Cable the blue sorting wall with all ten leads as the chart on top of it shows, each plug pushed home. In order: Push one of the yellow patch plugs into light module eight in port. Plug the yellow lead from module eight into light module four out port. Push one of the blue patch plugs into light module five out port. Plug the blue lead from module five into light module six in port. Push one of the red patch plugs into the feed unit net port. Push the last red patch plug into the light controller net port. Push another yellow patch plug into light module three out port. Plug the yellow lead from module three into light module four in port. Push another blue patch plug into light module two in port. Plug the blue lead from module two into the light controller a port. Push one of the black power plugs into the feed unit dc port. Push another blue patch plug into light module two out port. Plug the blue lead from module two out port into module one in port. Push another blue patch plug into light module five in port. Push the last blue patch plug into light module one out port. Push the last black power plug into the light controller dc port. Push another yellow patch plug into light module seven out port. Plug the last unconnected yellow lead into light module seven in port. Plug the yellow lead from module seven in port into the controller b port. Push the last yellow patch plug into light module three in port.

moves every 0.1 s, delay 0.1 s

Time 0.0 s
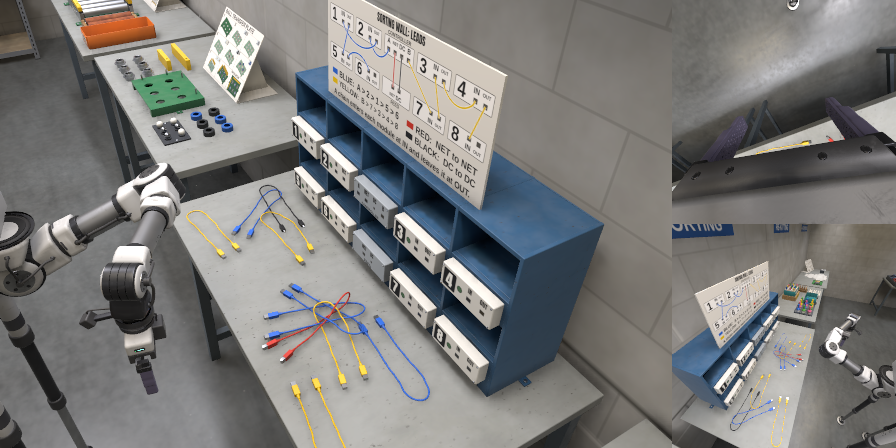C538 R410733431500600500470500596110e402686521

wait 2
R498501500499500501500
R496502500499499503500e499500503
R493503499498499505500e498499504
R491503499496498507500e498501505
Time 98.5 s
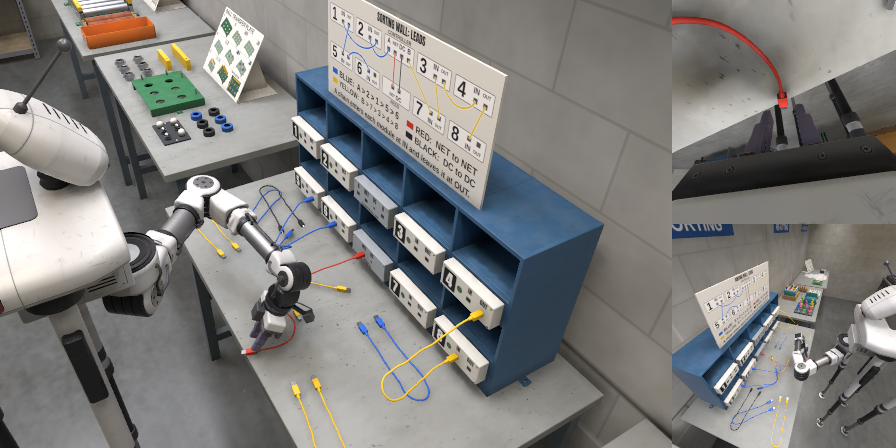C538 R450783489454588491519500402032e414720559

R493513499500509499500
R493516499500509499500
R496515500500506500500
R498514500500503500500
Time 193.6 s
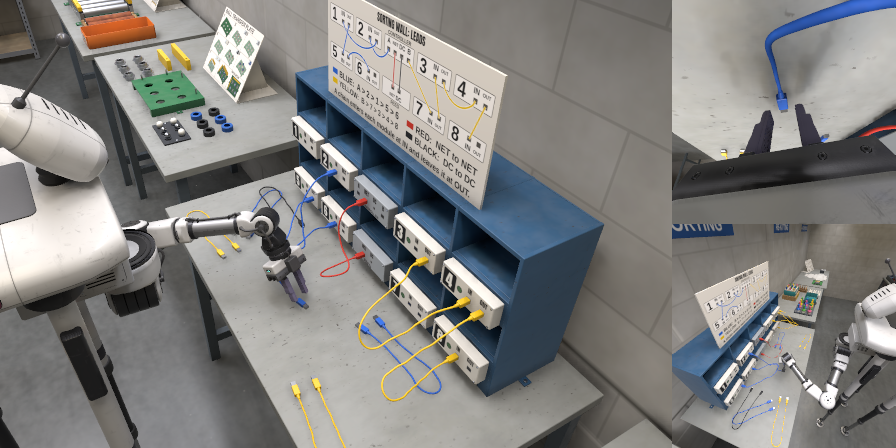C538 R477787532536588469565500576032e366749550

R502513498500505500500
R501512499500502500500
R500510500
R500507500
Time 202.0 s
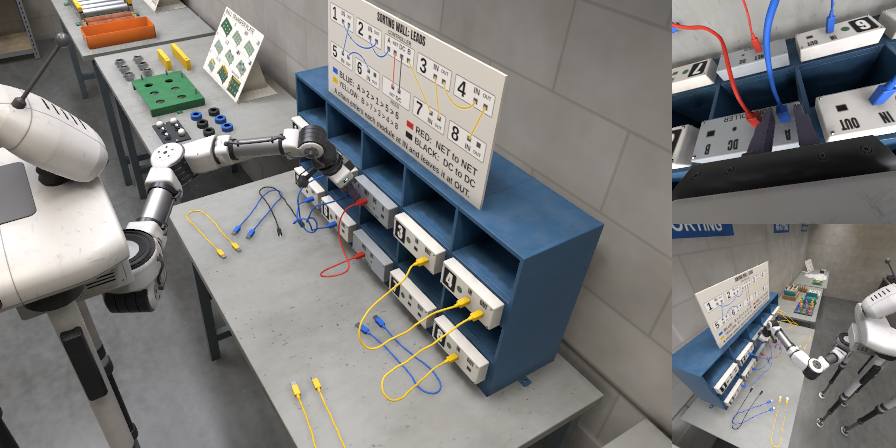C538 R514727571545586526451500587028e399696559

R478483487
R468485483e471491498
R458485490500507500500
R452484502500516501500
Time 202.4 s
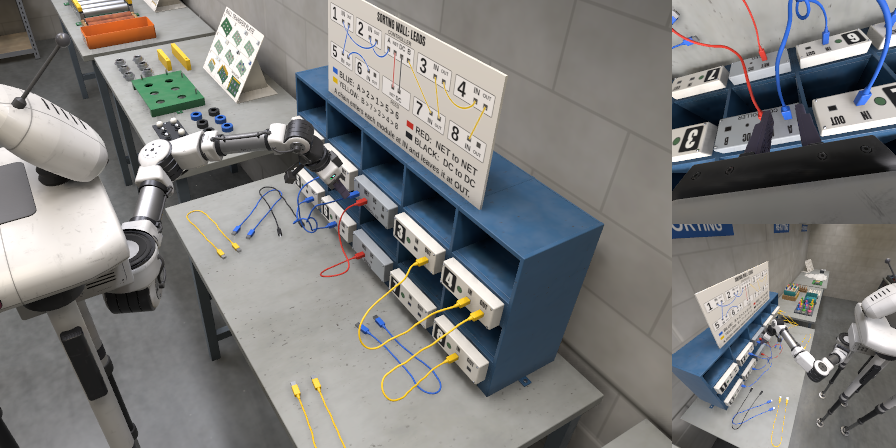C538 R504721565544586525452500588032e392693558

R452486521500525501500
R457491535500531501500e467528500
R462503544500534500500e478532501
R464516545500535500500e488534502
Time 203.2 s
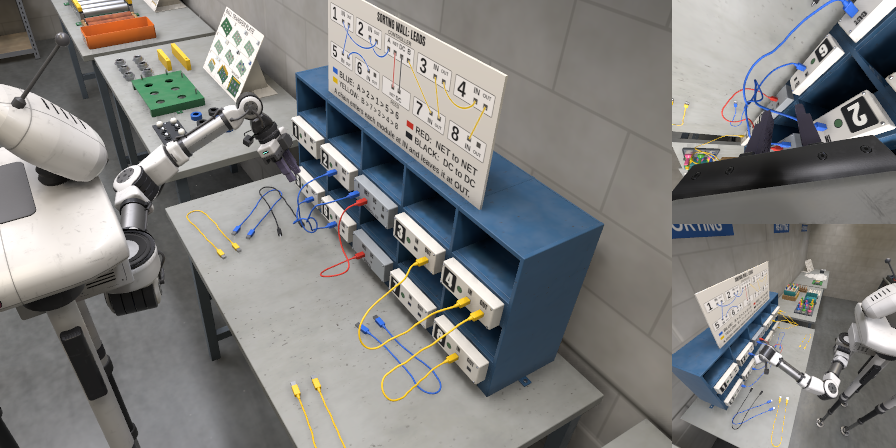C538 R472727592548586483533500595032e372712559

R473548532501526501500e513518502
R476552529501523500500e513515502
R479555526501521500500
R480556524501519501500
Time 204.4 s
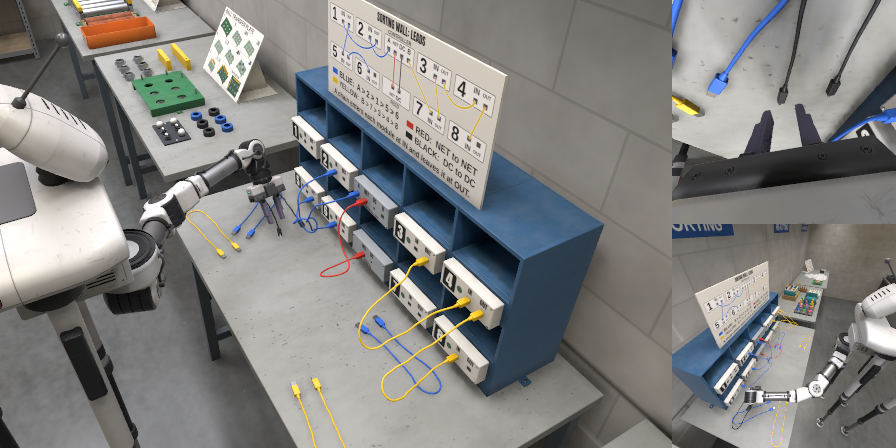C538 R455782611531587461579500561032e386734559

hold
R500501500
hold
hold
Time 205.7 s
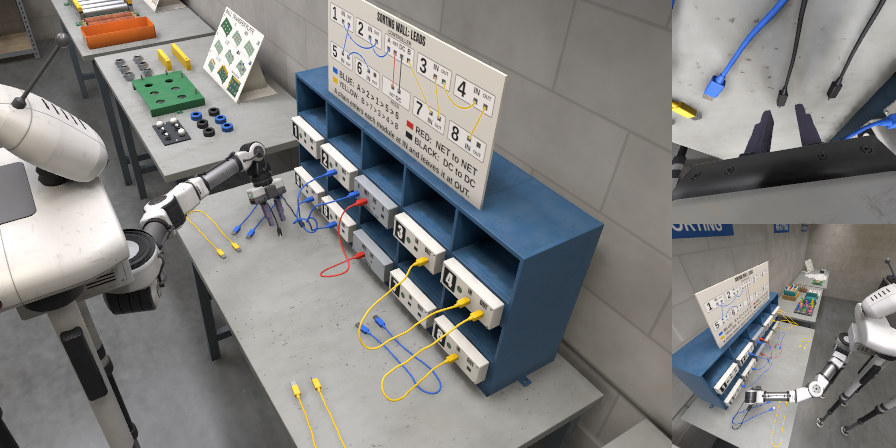C538 R456783611531587461579500561032e387735559

R501504498501513501500
R502505498500514501500
R501505498500513501500
R501505498500513500500
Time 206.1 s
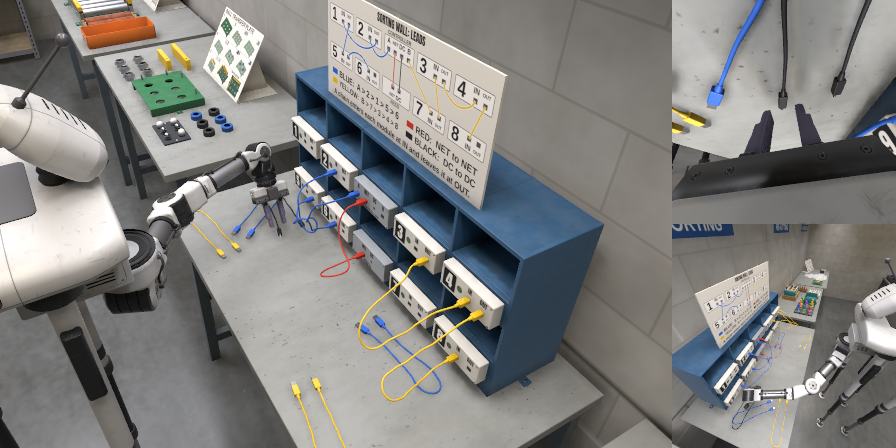C538 R456785610523587457588500547032e392734560

R501505498501513500500
R501505498501513500500
R501508499501511500500
R501510499500508500500
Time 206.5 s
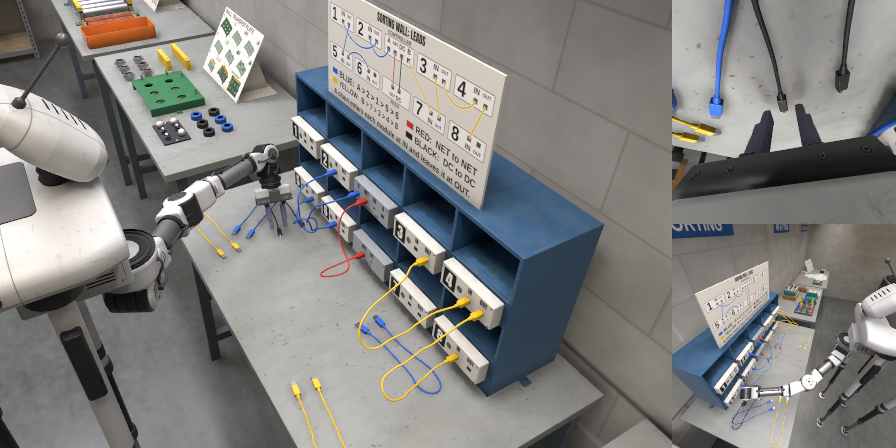C538 R456787610515588454595500530032e399733560

R501512499500505501500
R500511500
R500507501
R500503500
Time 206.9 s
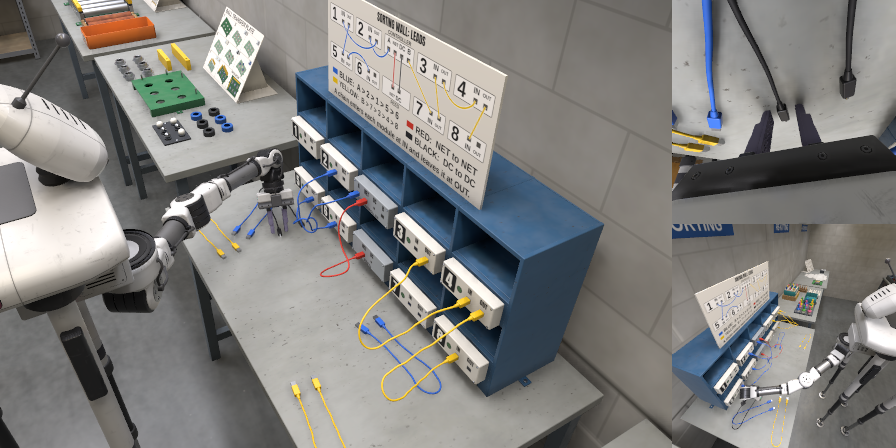C538 R457791610511588454597500524032e404733559

R500501500
R500501500500500500468
hold
hold
hold
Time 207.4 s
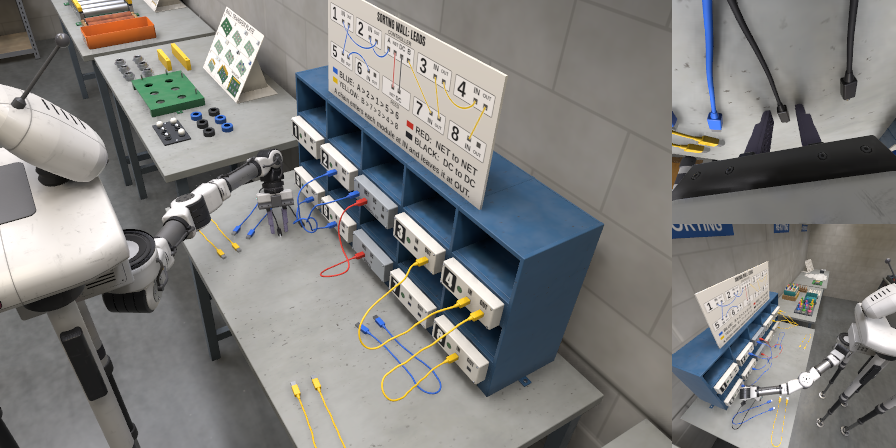C538 R457791610511588454597500524032e404733559

hold
hold
hold
hold
hold
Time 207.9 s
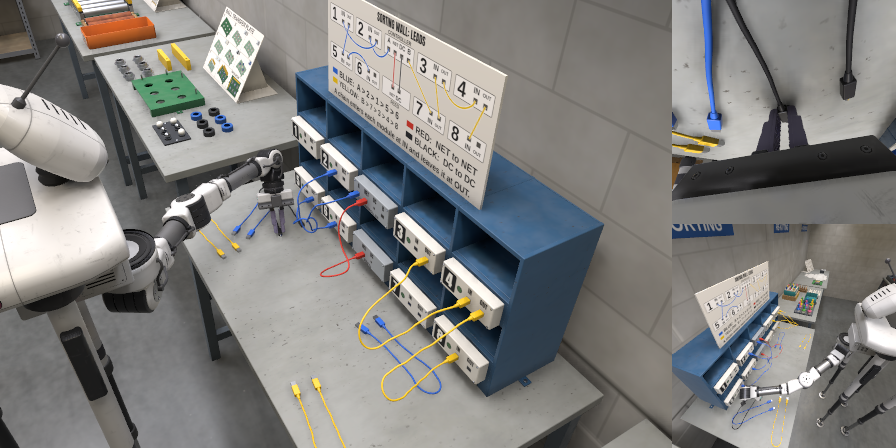C538 R457791610511588454597500524012e404733559

hold
R500491500
R499479500500499500500e491489503
R499464501500496499500e485484504
R497455501501492500500e479482505
R495446502501486500500e472481504
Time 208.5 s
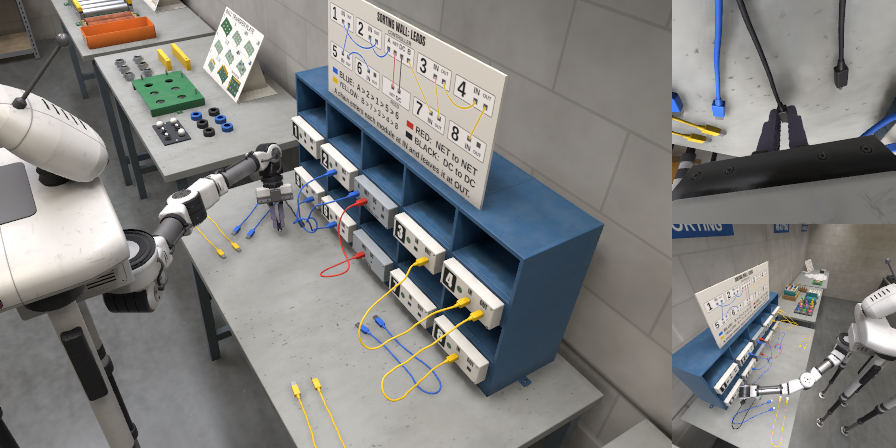C538 R456784610512588454596500526012e401730560

R492440503501480500500e467481503
R490436504501476500500e465477501
R490436504501475500500
R491435504500475501500
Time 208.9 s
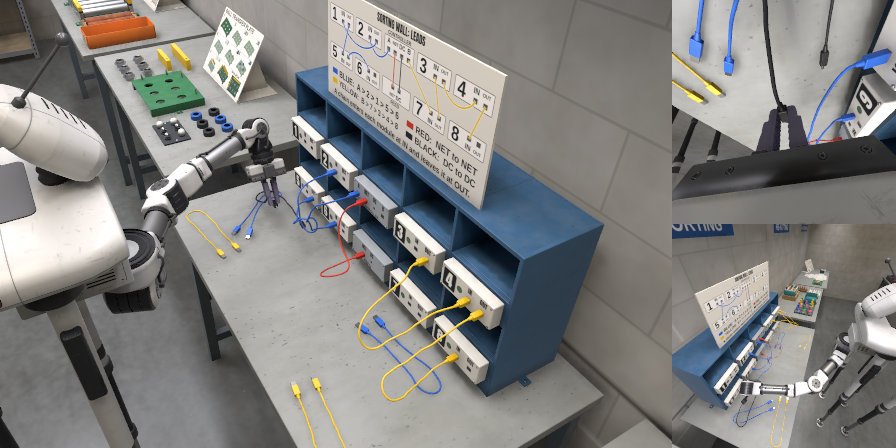C538 R454761611523589461587500550012e388722561

R491436504500474501500
R490436504500474501500e480471496
R490436504500475500500e481468494
R491437503499476499500e487468495
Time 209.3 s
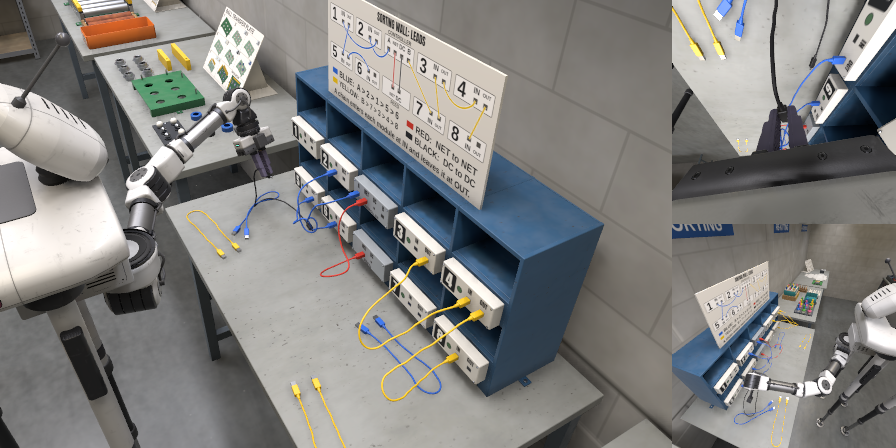C538 R450735612534590472564500577012e378712560

R492440501498478498500e488472493
R494447501498481496500e491477494
R495453502498484494500e492480495
R496458501498486493500e492485495
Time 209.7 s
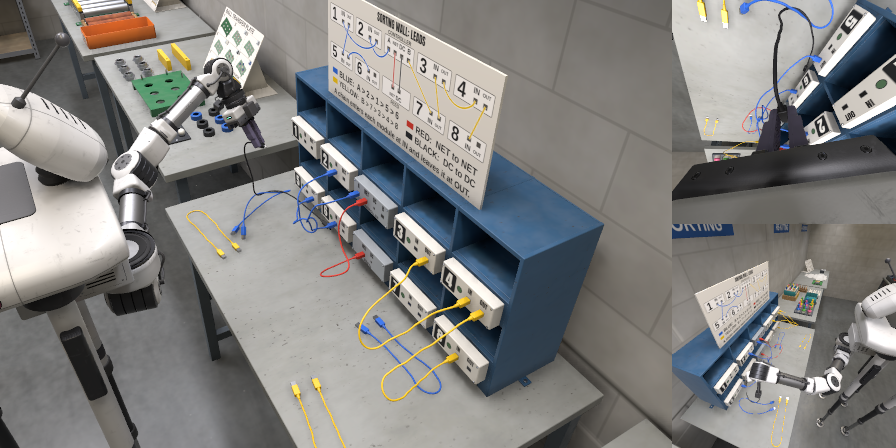C538 R447711613544588483537500593012e373700558

R497459501498487492500e492487495
R497459500498487490500e490489495
R498459500498488489500e491490495
R498459500498488488500e489492494
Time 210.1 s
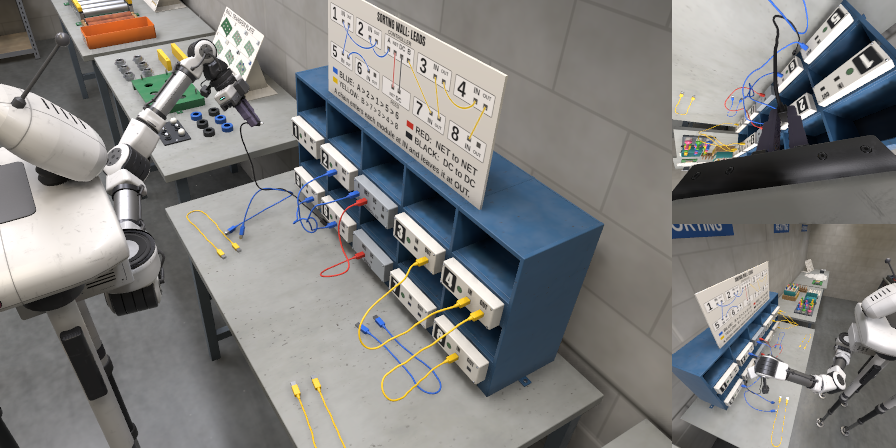C538 R445694613556582490519499598012e370694555

R499458499498488488500e488493493
R498458499499488487500e486493494
R498459499500488487500
R498459500501488488500
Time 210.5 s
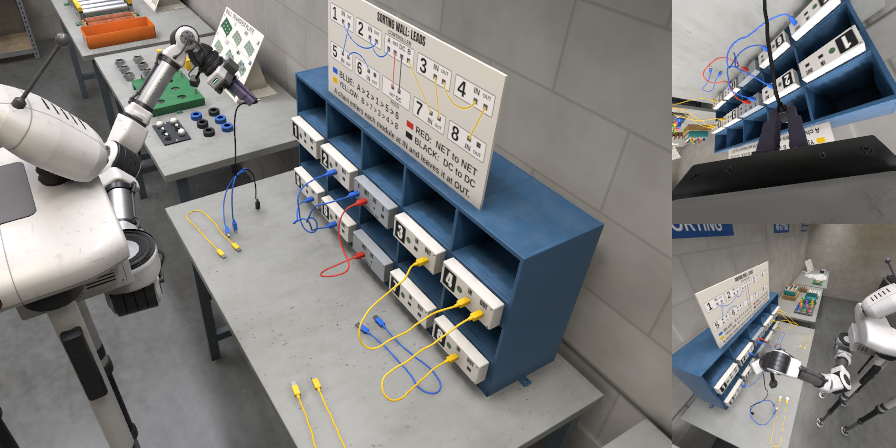C538 R445677613570572499501500600012e366691553

R498459500501488488500
R498459499501489488500e488493492
R498461499502489488500e488492493
R499469500502491491500e491494494
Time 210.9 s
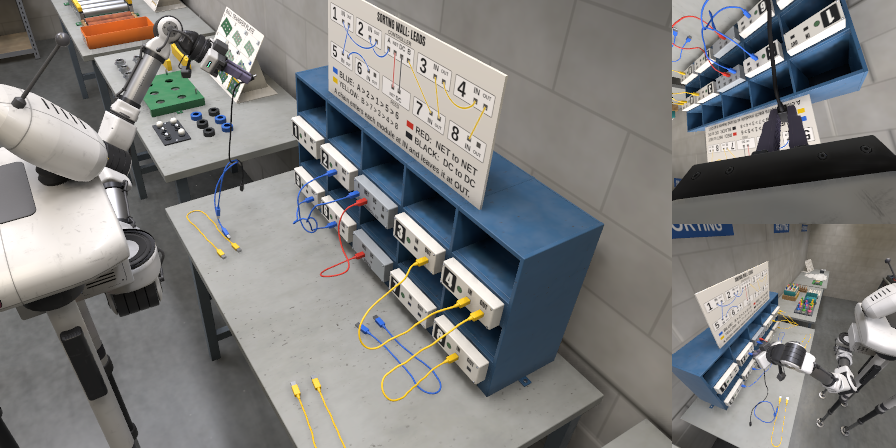C538 R444661613580559512485500599012e361688551

R499479500501494494500e495497496
R500489500501497497500
R500494500501498498500
hold
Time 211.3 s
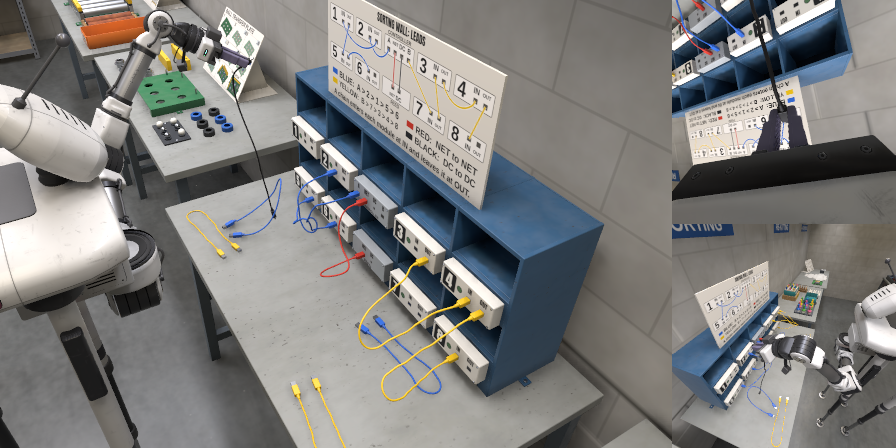C538 R444651613584551521476500597012e358687549

hold
hold
R500500500
hold
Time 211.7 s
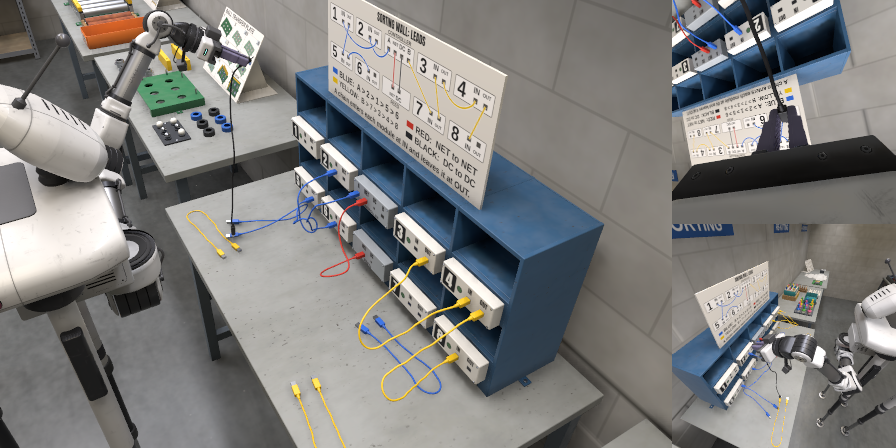C538 R444651613584550522475499597012e358687548

hold
hold
hold
hold
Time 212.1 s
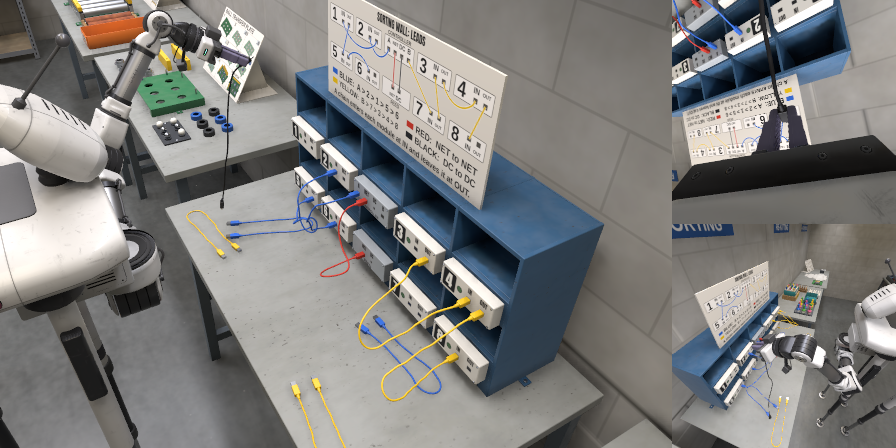C538 R444651613584550522475499597012e358687548

hold
hold
hold
hold
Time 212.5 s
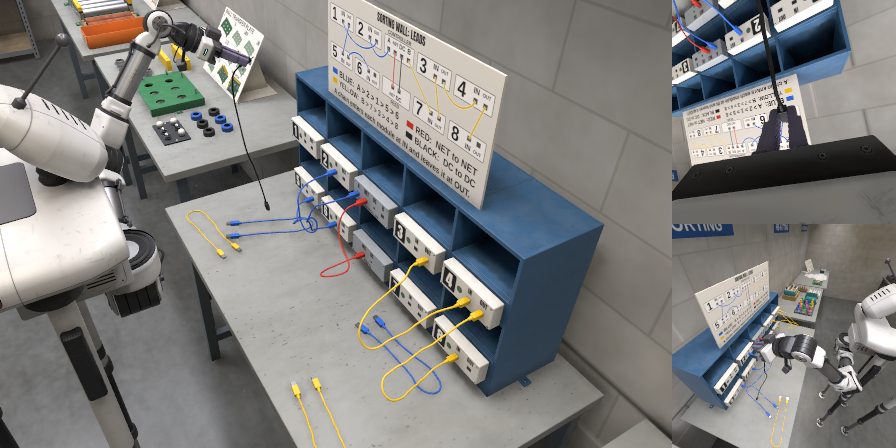C538 R444651613584550522475499597012e358687548

hold
hold
hold
hold
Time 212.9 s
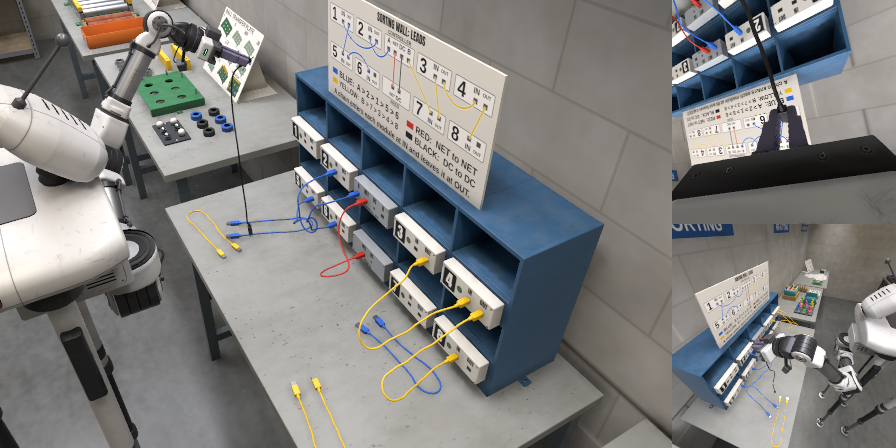C538 R444651613584550522475499597012e358687548

hold
hold
hold
hold
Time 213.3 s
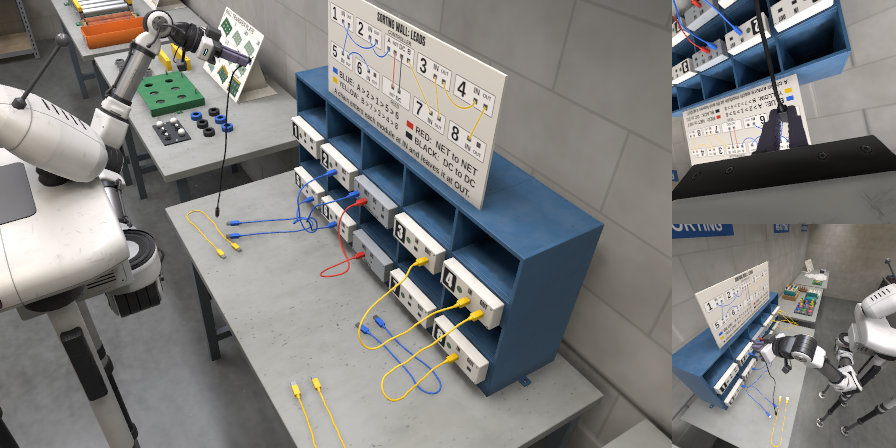C538 R444651613584550522475499597012e358687548

hold
hold
hold
hold
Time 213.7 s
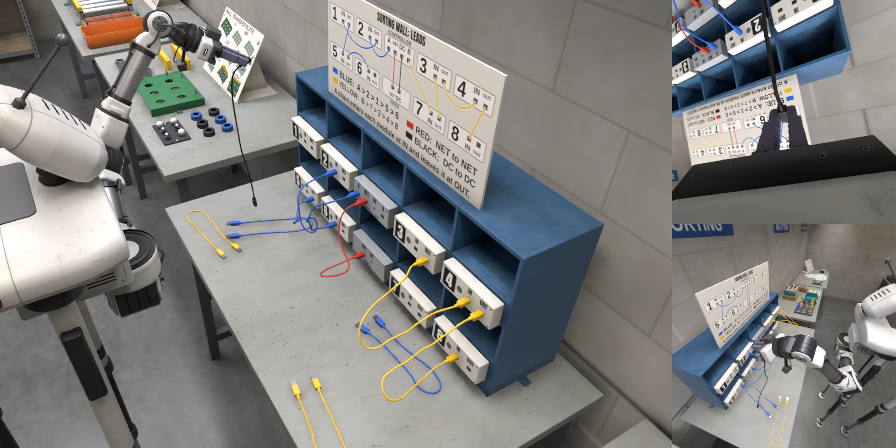C538 R444651613584550522475499597012e358687548

hold
hold
hold
hold
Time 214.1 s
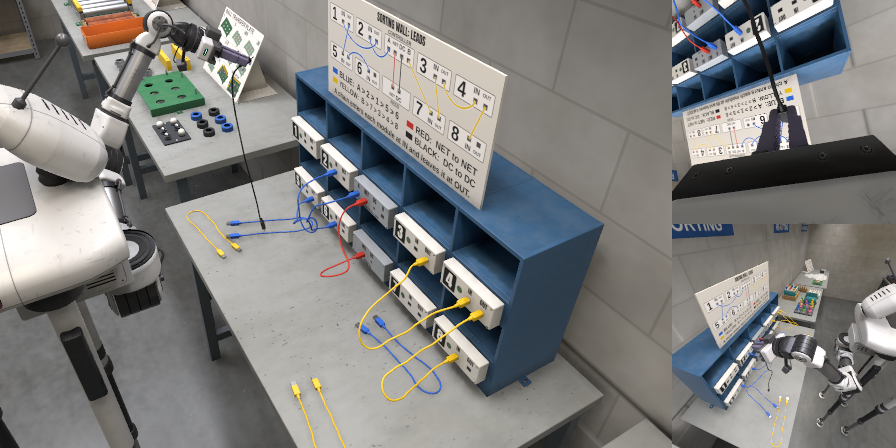C538 R444651613584550522475499597012e358687548

hold
hold
hold
hold
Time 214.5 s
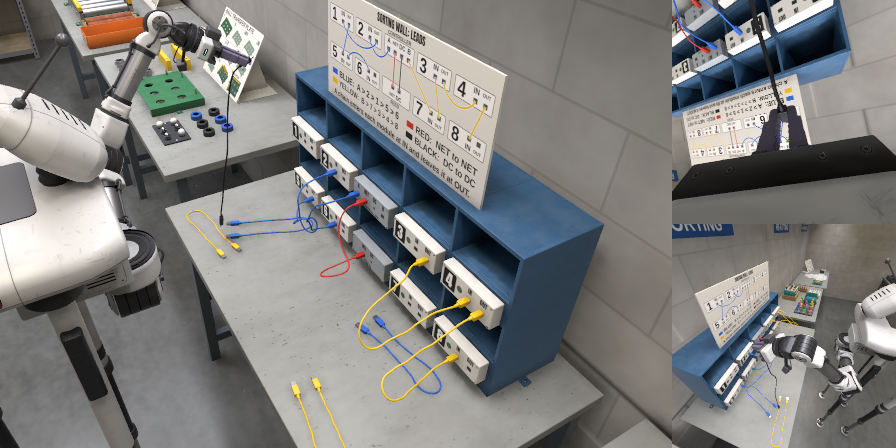C538 R444651613584550522475499597012e358687548

hold
hold
hold
hold
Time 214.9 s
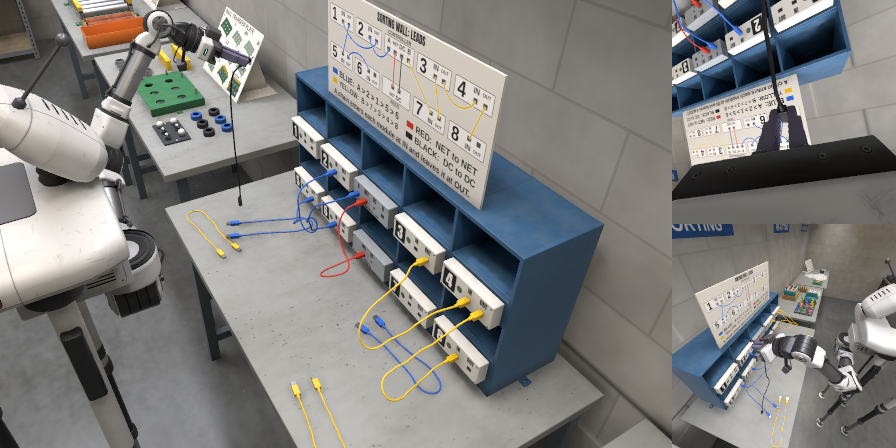C538 R444651613584550522475499597012e358687548

hold
hold
hold
hold
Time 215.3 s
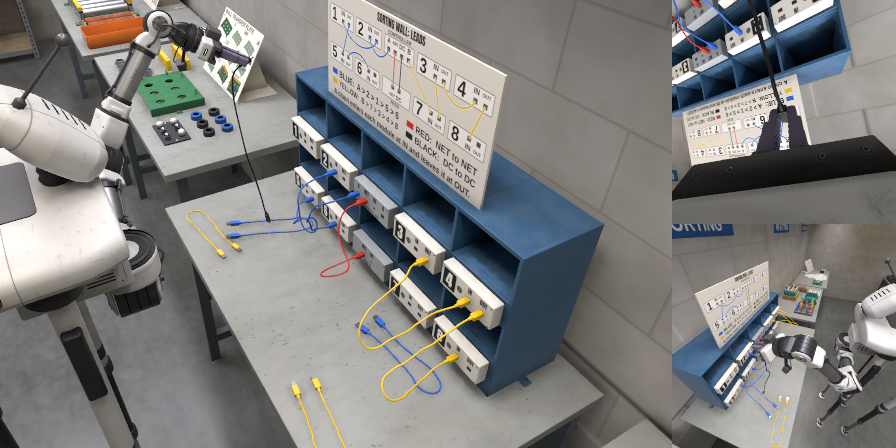C538 R444651613584550522475499597012e358687548

hold
hold
hold
hold
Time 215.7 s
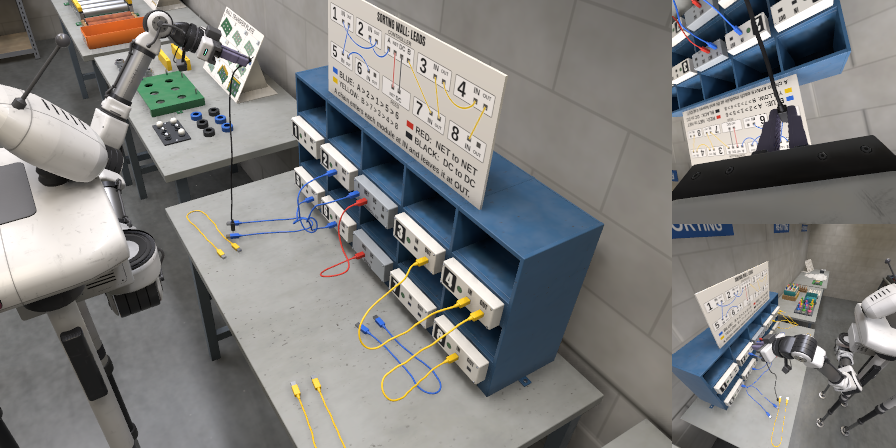C538 R444651613584550522475499597012e358687548

hold
hold
hold
hold
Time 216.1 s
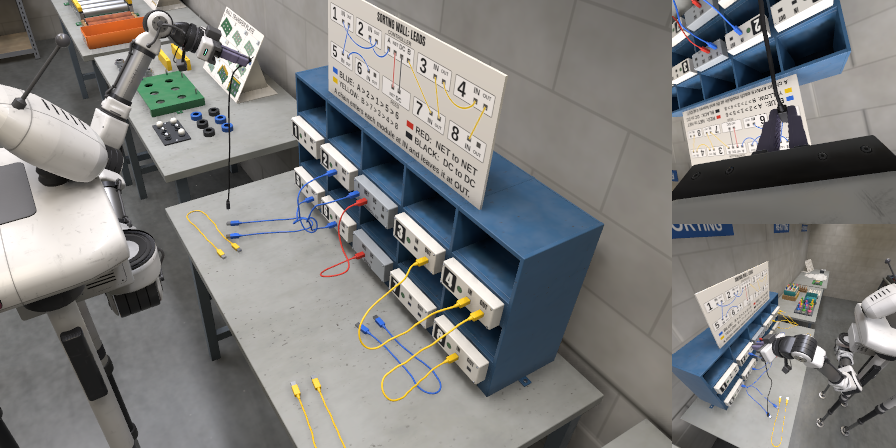C538 R444651613584550522475499597012e358687548

hold
hold
hold
hold
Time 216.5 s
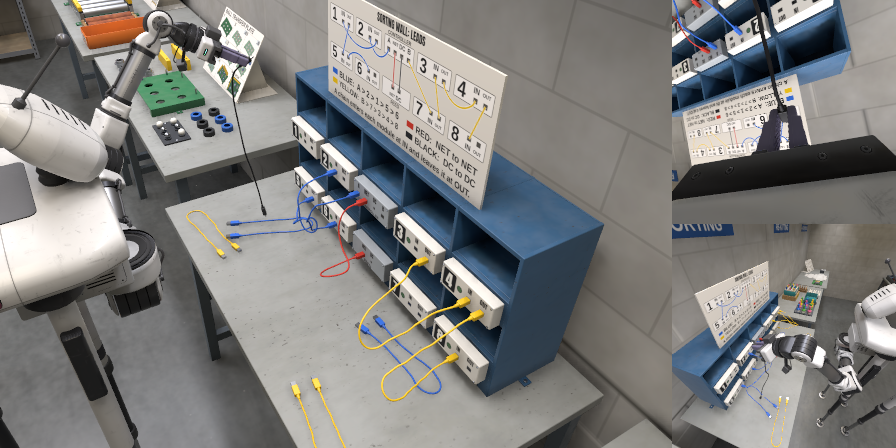C538 R444651613584550522475499597012e358687548

hold
hold
hold
hold
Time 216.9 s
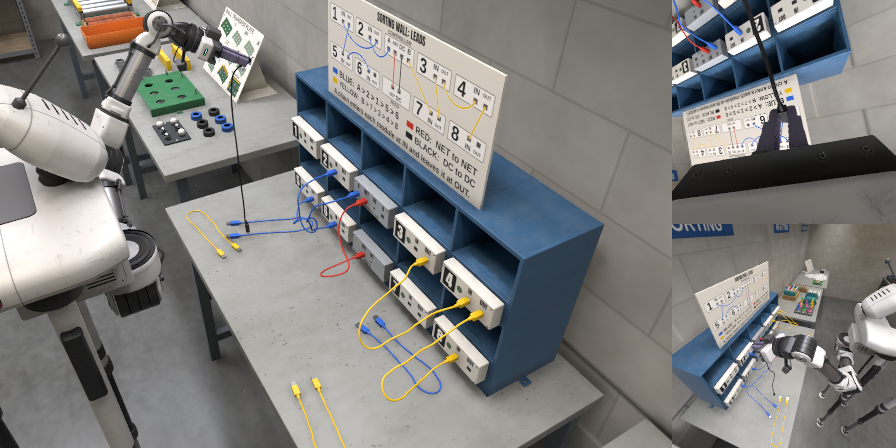C538 R444651613584550522475499597012e358687548

hold
hold
hold
hold
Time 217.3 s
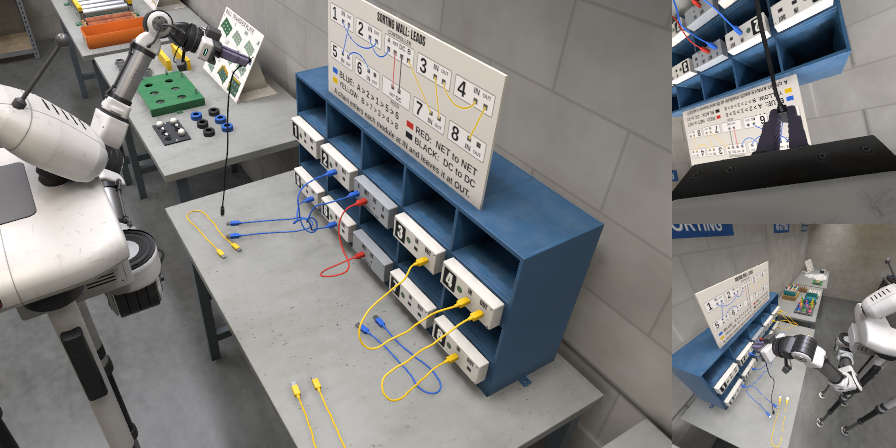C538 R444651613584550522475499597012e358687548

hold
hold
hold
hold
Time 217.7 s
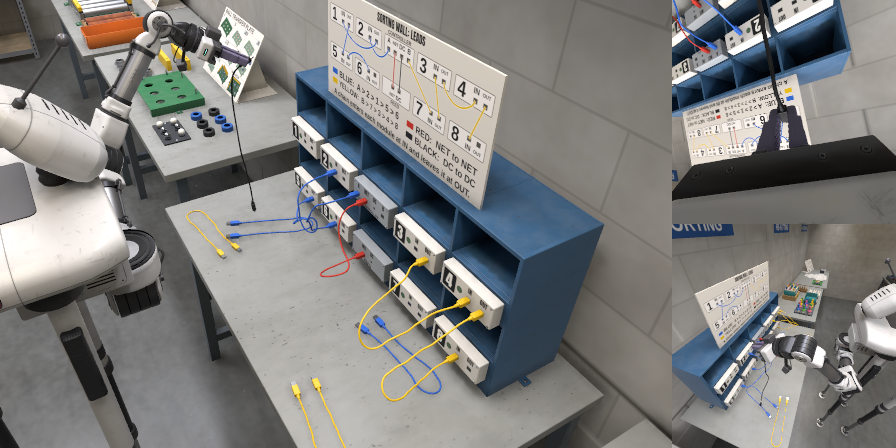C538 R444651613584550522475499597012e358687548

hold
hold
R501500499
R504501490499500501500
